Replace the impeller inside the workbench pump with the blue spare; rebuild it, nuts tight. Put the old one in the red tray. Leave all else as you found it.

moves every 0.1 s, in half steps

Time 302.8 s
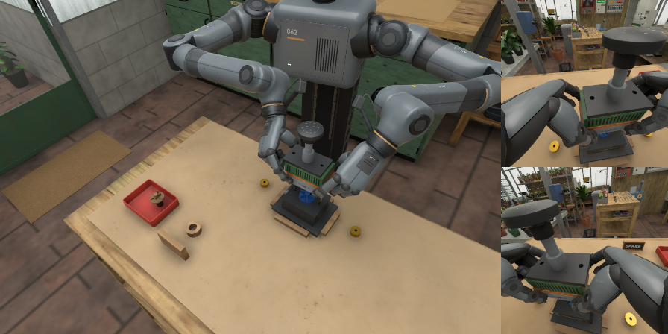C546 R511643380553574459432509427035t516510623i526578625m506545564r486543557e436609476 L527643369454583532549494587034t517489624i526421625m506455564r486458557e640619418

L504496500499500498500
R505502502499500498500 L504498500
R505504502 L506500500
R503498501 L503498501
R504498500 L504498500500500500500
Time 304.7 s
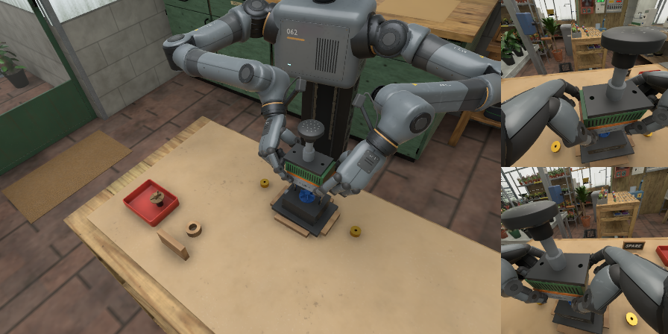C546 R511642380554573459432509428035t516511623i526578625m506545564r486543557e436609477 L527642369456584531549494587034t517489624i526421625m506455564r486458557e640619418

Rt504520498 L503496503499498498500
R501498502497498499500
R501498502497498499500 L503496503499498498500
R501500504
R501500502499498498500 L503498501
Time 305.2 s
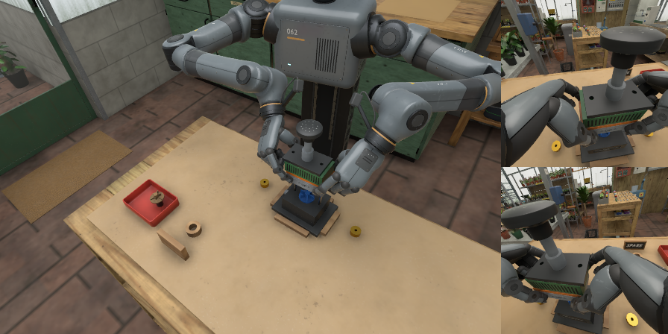C546 R510643380555572458433509427035t517511624i526578625m506545564r486543557e435610478 L526642369457585530548494587034t516489624i526421625m506455564r486458557e640618418

R503502501 L503502501
R503506501 L504504500
R504508500 L505508502
R504496500 L504498500
hold
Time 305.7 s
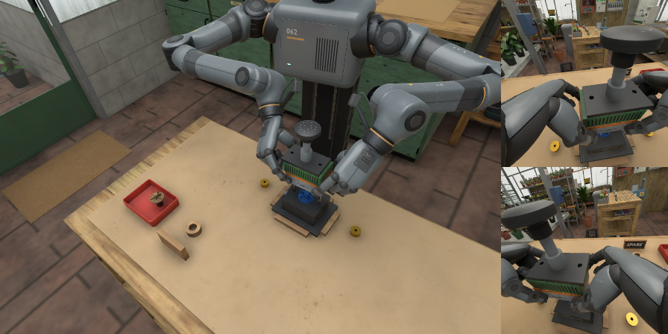C546 R510643380556572458433510426035t517511624i526578625m506545564r486543557e435611478 L526642369457585530548494587034t517489623i526421625m506455564r486458557e639619418

hold
hold
hold
hold
R504494500 L504492500
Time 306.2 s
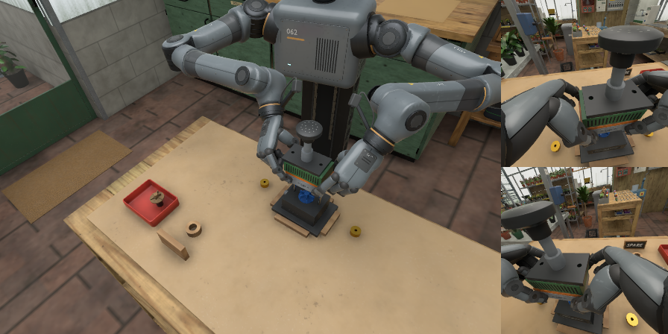C546 R510643380556572458433510426035t517511624i526578625m506545564r486543557e435610478 L526642369457585530548494587034t517489623i526421625m506455564r486458557e639619418

R504490500 L504488500t505483498i498520496
L504488500
hold
hold
hold
R505496502t502520498 L505496502
